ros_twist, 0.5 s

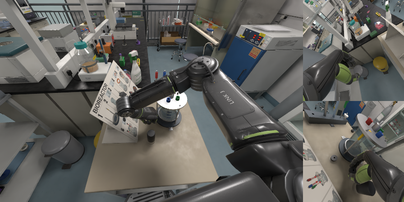R 433 -91 70, 1 -1 -100, 24 -97 1, 18, tips 16 29 124, 24 60 125, 6 64 125, -10 41 57, -22 41 52. L 424 387 425, 0 1 -100, -100 0 0, 32, tips 15 -23 124, 21 -71 125, 4 -70 125, -12 -71 121, -27 -72 109. Base. Head -15 46. Camera 101 -18 582, 67 -18 -72, -26 -97 0

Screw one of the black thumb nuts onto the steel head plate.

right_twist: {linear: {x: -0.002, y: -0.010, z: 0.226}, angular: {x: 0.00, y: -0.01, z: -0.05}}
right_gripper: {position: 0.002}
right_thumb: {thumb_x: 0.000, thumb_y: 0.006, thumb_z: -0.004}
right_index: {index_x: -0.001, index_y: -0.005, index_z: -0.002}
right_middle: {middle_x: -0.001, middle_y: -0.004, middle_z: -0.002}
right_ring: {ring_x: -0.002, ring_y: 0.003, ring_z: -0.003}
right_little: {little_x: 0.000, little_y: 0.000, little_z: 0.000}
left_twist: {linear: {x: 0.000, y: 0.000, z: 0.000}, angular: {x: 0.00, y: 0.00, z: 0.00}}
left_gripper: {position: 0.032}
left_thumb: {thumb_x: 0.000, thumb_y: 0.000, thumb_z: 0.000}
left_index: {index_x: 0.000, index_y: 0.000, index_z: 0.000}
left_middle: {middle_x: 0.000, middle_y: 0.000, middle_z: 0.000}
left_ring: {ring_x: 0.000, ring_y: 0.000, ring_z: 0.000}
left_little: {little_x: 0.000, little_y: 0.000, little_z: 0.000}
cmd_vel: {linear: {x: 0.000, y: 0.000}, angular: {z: 0.000}}
head: {pan: 0.00, tilt: 0.00}
